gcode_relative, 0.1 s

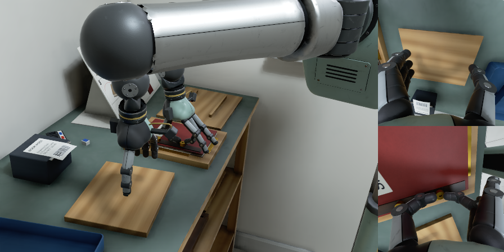R 462 12 43, -20 -5 -98, -98 -5 20, 11, tips 0 -17 129, 23 92 138, 0 12 131, -23 84 142. L 429 281 110, 4 -13 -99, -31 94 -14, 118, tips 0 69 145, 23 -67 147, 0 -67 147, -23 -67 147. Base. Camera -74 935 654, 44 -77 -46, -86 -51 5

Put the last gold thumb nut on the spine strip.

T1 G91 G1 X-0.4 Y0.2 Z0.1 A-0.4 B0.4 C-11.9 S0.0
T2 G91 G1 X0.1 Y-0.3 Z0.1 A0.0 B0.0 C0.0 S118.1
